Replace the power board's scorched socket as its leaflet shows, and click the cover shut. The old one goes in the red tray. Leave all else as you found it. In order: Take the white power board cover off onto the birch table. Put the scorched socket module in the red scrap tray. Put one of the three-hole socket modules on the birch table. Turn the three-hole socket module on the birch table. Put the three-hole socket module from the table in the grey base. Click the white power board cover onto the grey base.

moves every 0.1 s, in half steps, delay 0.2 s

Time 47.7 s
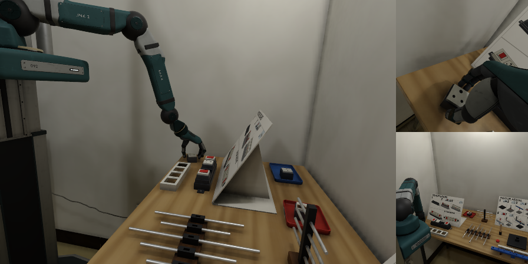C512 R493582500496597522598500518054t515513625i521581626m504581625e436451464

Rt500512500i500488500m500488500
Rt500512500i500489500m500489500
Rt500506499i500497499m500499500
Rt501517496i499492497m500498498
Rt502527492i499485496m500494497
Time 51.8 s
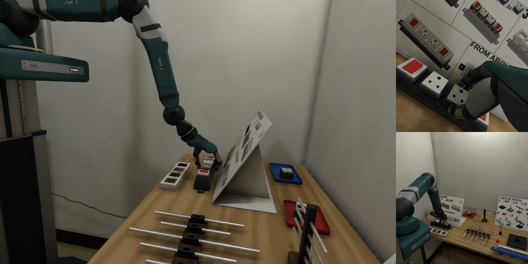C512 R507576448504597522598500481038t515521624i522574625m504574625e444443434

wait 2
Rt501515497i499490498m500494499
R500502500t500499500i500499500m500499500
Rt500498500i500502500m500502500
Rt500497500i500504500m500504500
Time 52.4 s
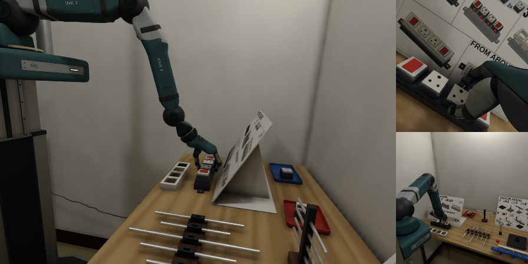C512 R507576447504597522598500481039t516520624i522574625m504574625e444444434

Rt500490500i500511500m500511500
Rt500489500i500511500m500510500
Rt500493500i500505500m500505500
Rt500498500
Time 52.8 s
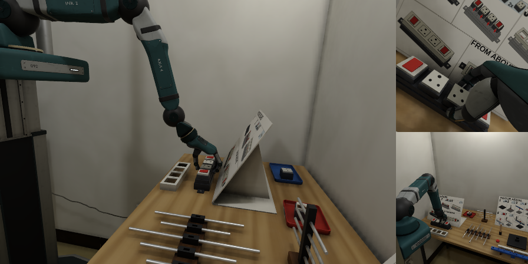C512 R507577447504597522598500481054t515513625i522582625m504582625e444444434

R500488500
R500470500t500501500
R488452501
R465442505502500500500
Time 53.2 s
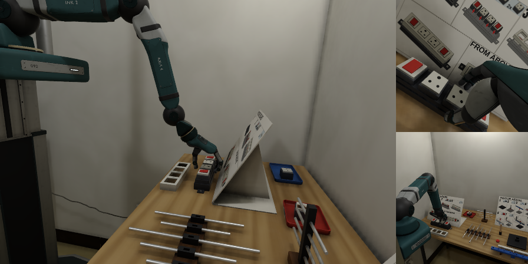C512 R507575447504597522598500481061t515509625i522584625m504585625e444444434

R441454508t500492500i499508500m500508500
R416480512504500498500
R406504513
R406518513504498500500
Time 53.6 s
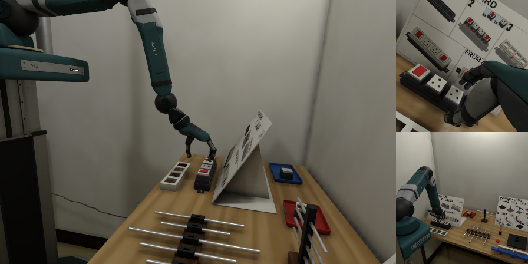C512 R501565448505597523598500481064t515507625i521586625m504586625e441432435

R427534511
R457552508
R482556504
R496544502
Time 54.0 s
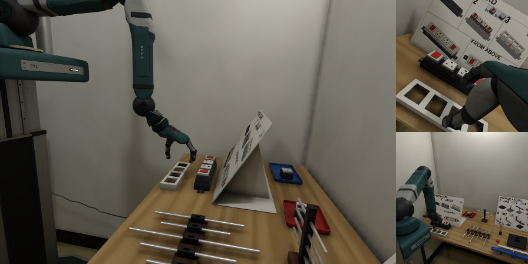C512 R481570451505597526598500482076t515501625i521592625m504592625e440431437

R500526502
hold
R500502500
hold
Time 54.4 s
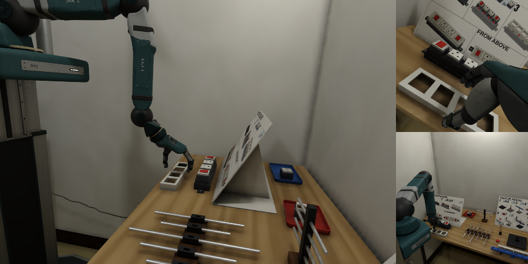C512 R480578451505596526598500482076t515501625i521592625m504592625e442440438

hold
R498514500
R498528500
R500532500498498500500
R500528500
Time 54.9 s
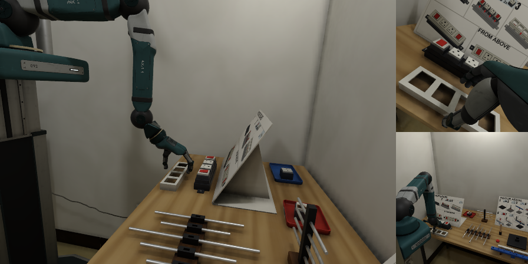C512 R479580451505596526598500482076t515501625i521592625m504592625e443441438

R500516500500500500500
hold
hold
Rt500505500i500494500m500494500
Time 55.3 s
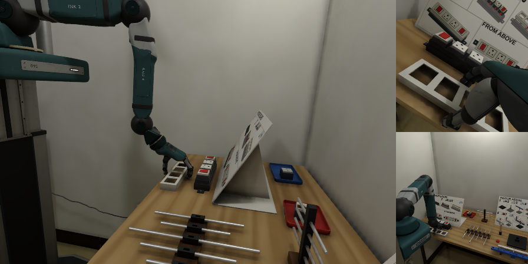C512 R480585451504597525598500483076t515501625i521592625m504592625e443447439

Rt500511500i500488500m500488500
Rt500511500i500488500m500488500
Rt500511500i500488500m500488500
Rt500505500i500495500m500495500
Rt500505500m500499500
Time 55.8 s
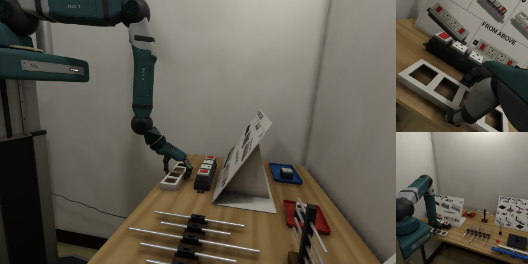C512 R480585451505597525598500483057t515510625i521582625m504582625e443447439

Rt501519498i500490499m500496499
Rt502531494i500482497m500492498
Rt502533493i500480496m500490497
Rt502534492i499477495m500486497
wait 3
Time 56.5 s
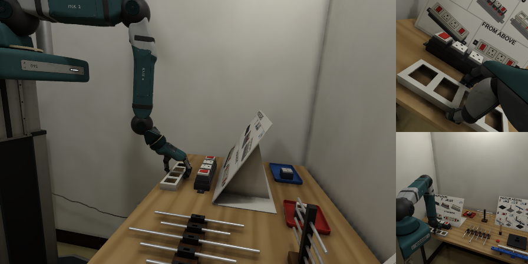C512 R480585451505597525598500483052t515512625i521579626m504579626e443447439

R500480500
R500456500
R502428498
R510414499
R538426504
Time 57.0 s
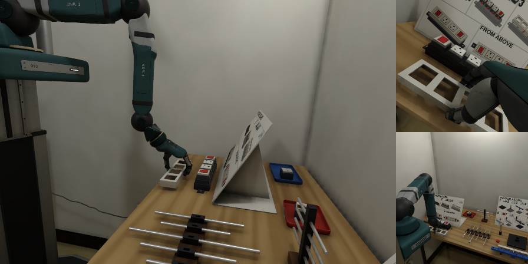C512 R480580451505597526598500483052t515512625i520579625m504579626e443443438

R570450509
R591476511
R598494509500500500500
R588502506
